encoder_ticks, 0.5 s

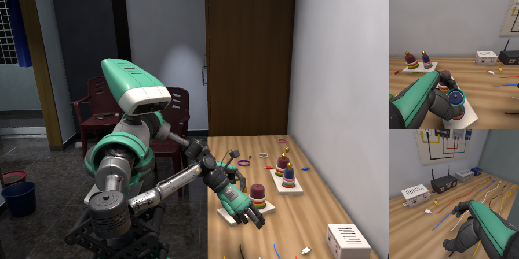R joints 86 84 -70 133 46 -82 122, 519 -324 143, 44 24 -87, 48 -88 0, 65, tips 14 7 124, 24 86 126, 7 87 125, -10 40 66, -21 39 59. L joints 68 13 -70 119 11 -97 110, 479 -117 115, 27 -50 -82, -93 -36 -8, 43, tips 17 -17 125, 23 -71 125, 7 -79 125, -10 -42 58, -22 -42 52. Torso joints 164. Base. Camera 394 -1178 742, -5 94 -33, 100 4 -4
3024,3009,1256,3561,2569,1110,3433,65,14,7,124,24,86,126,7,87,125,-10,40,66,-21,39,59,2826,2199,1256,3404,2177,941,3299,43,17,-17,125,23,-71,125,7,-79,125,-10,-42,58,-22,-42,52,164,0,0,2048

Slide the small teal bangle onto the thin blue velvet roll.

3025,3009,1256,3562,2570,1110,3433,65,15,7,125,24,87,126,7,86,125,-10,40,65,-21,39,60,2783,2228,1197,3381,2119,1011,3336,31,16,-20,125,23,-73,125,7,-73,124,-10,-42,59,-22,-41,53,163,0,0,2048
